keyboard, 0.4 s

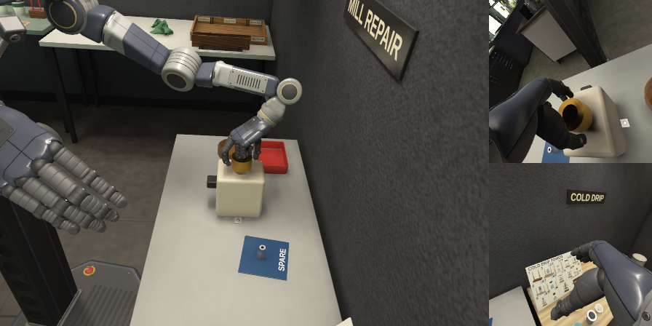R -159 298 330, 60 78 16, 58 -28 -77, 96, tips 15 -12 123, 21 106 124, 4 106 125, -13 107 122, -28 104 102. L 35 608 833, 0 100 0, 94 0 34, 71, tips 15 -4 124, 24 -90 126, 7 -90 125, -10 -40 66, -22 -39 60. Base. Camera 800, 4 60 80, 100 -7 0

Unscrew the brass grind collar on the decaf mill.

L> x14 thumb 0 -8 0 index 0 6 0 middle 0 7 0
